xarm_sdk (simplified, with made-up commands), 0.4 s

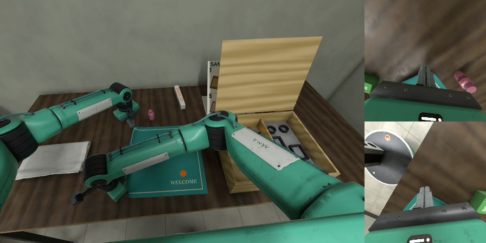R 358 209 37, 0 0 -100, 70 71 0, 1. L 706 197 37, 1 -1 -100, 67 -75 1, 1. Base. Head -6 49. Camera 135 -4 687, 65 -7 -75, -10 -100 0
right.set_servo_cartesian([358.2, 208.7, 37.4, -179.8, -0.1, 135.5])
right.set_gripper_position(11)
left.set_servo_cartesian([705.6, 197.4, 36.5, 179.3, -0.3, 41.7])
left.set_gripper_position(8)
base.move(0.0, 0.0, 0.0)
head.move(-5.7, 48.6)

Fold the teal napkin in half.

right.set_servo_cartesian([357.1, 152.9, 97.7, -177.2, 1.5, 148.2])
right.set_gripper_position(0)
left.set_servo_cartesian([702.6, 141.7, 98.5, 177.2, 1.0, 28.3])
left.set_gripper_position(0)
base.move(-0.2, 0.0, 0.0)
